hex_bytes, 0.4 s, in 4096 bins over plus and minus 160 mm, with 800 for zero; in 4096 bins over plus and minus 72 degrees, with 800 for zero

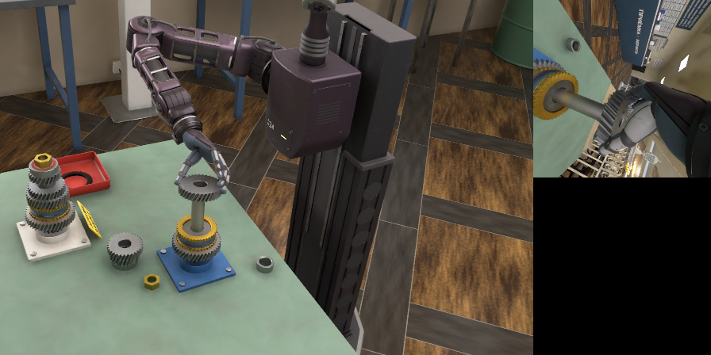R -65 762 1031, -13 51 -85, 99 1 -15, 81, tips 14 -8 104, 19 90 104, 4 87 107, -10 83 102, -23 82 89. Base. Camera 992, 6 58 81, 100 -10 0

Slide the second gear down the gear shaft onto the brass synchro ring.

7DD80D7F47FC800803236800800800800800800800800800800800800800800800800800800
